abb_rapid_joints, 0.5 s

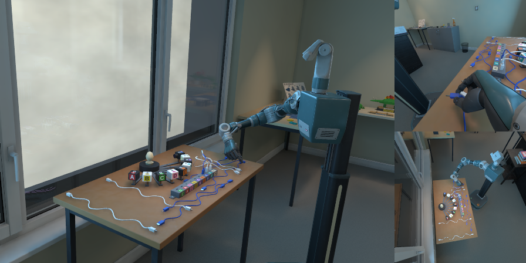R joints 14 66 -34 88 122 -84 -53, 329 -274 52, -60 30 -74, 41 91 5, 0, tips 16 37 124, 19 58 126, 7 45 63, -10 43 56, -22 42 51. Torso joints 730. Base. Camera 744 1562 714, -8 -96 -26, -100 6 7
MoveAbsJ [13.9,66.1,-33.7,87.9,121.8,-83.7,-53.4], vmax, fine, tool0;
g_MoveTo 0.0;
Set_thumb [16.2,36.6,124.4];
Set_index [19.4,57.8,126.2];
Set_middle [6.5,44.9,62.7];
Set_ring [-10.0,43.0,55.8];
Set_little [-21.9,42.1,50.5];
Set_torso [730.1];
Set_base [0.0,0.0,0.0];

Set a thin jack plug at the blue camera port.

MoveAbsJ [17.9,76.8,-24.3,97.0,117.5,-75.9,-55.5], vmax, fine, tool0;
g_MoveTo 0.1;
Set_thumb [16.0,47.5,120.4];
Set_index [17.4,45.7,121.0];
Set_middle [6.6,44.9,62.6];
Set_ring [-10.1,43.2,55.7];
Set_little [-21.4,41.7,50.9];
Set_base [0.0,-0.1,0.0];
